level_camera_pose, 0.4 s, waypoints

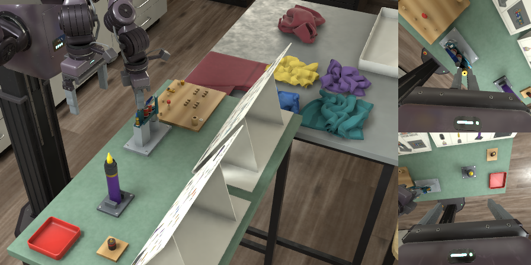R -269 720 1018, 0 100 0, -44 0 -90, 110. L -174 883 1216, 0 100 0, 34 0 -94, 12. Base. Camera 1047, 0 63 77, 100 0 0
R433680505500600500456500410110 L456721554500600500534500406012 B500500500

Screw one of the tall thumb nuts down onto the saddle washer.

L456721554500600500463500407027
